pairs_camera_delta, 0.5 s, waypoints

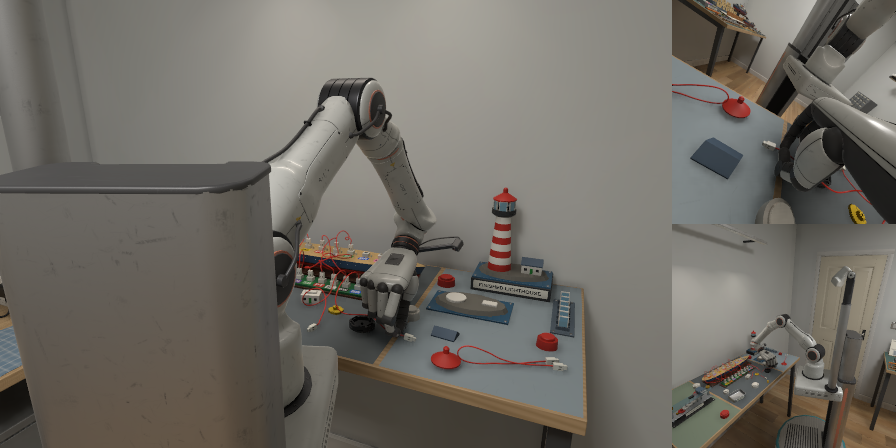R 129 244 1017, -6 100 3, -50 0 -87, 0, tips 24 59 155, 26 74 158, 9 64 89, -14 61 80, -31 59 72. Base. Camera 534, -2 -96 -29

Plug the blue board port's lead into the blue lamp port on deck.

position x=+0 y=+0 z=+0 rotation rx=+0.0 ry=+0.0 rz=-0.3 grip=+6 thumb thumb_x=+0 thumb_y=-13 thumb_z=+0 index index_x=-2 index_y=+14 index_z=-1 middle middle_x=+0 middle_y=-2 middle_z=+11 ring ring_x=+0 ring_y=-3 ring_z=+13 little little_x=+1 little_y=-3 little_z=+11 | base forward=+0 left=+1 turn_left=+0.0
